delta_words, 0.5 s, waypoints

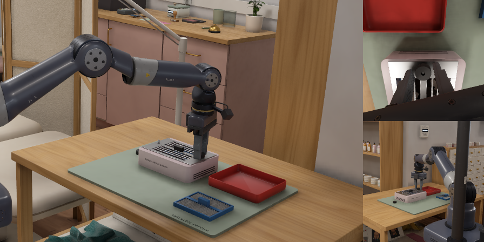R 91 608 1632, 0 100 0, -40 0 -92, 35. Camera 688, 2 30 95, 100 -6 0

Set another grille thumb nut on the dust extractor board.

R right 0 tipaway 0 close 35
